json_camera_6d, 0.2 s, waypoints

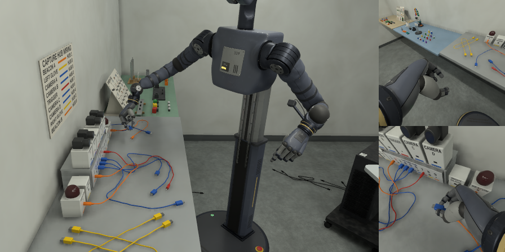R -322 5 1652, 37 92 -13, -93 35 -13, 0, tips 17 36 124, 15 62 125, 6 40 64, -9 38 59, -20 38 54. L 318 114 1125, -51 67 54, 44 -34 83, 17, tips 15 -24 124, 15 -69 125, 6 -43 74, -10 -40 66, -22 -39 59. Base. Camera 776, 5 -92 -40
{"right": {"position": [-0.322, 0.005, 1.652], "rotation": [0.075, -0.166, -0.983, -0.927, 0.352, -0.130], "gripper": 0.000, "thumb": [0.017, 0.036, 0.124], "index": [0.015, 0.062, 0.125], "middle": [0.006, 0.040, 0.064], "ring": [-0.009, 0.038, 0.059], "little": [-0.020, 0.038, 0.054]}, "left": {"position": [0.318, 0.114, 1.125], "rotation": [-0.738, -0.664, 0.125, 0.444, -0.337, 0.831], "gripper": 0.017, "thumb": [0.015, -0.024, 0.124], "index": [0.015, -0.069, 0.125], "middle": [0.006, -0.043, 0.074], "ring": [-0.010, -0.040, 0.066], "little": [-0.022, -0.039, 0.059]}, "base": [0.000, 0.000, 0.000]}

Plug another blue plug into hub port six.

{"right": {"position": [-0.335, 0.008, 1.614], "rotation": [-0.215, -0.170, -0.962, -0.942, 0.296, 0.158], "gripper": 0.000, "thumb": [0.021, 0.074, 0.102], "index": [0.024, 0.024, 0.103], "middle": [0.006, 0.040, 0.064], "ring": [-0.009, 0.038, 0.058], "little": [-0.019, 0.038, 0.054]}, "left": {"position": [0.318, 0.114, 1.125], "rotation": [-0.734, -0.666, 0.131, 0.451, -0.335, 0.827], "gripper": 0.016, "thumb": [0.015, -0.024, 0.124], "index": [0.015, -0.069, 0.125], "middle": [0.006, -0.043, 0.074], "ring": [-0.010, -0.040, 0.065], "little": [-0.021, -0.039, 0.058]}, "base": [0.000, 0.000, 0.001]}
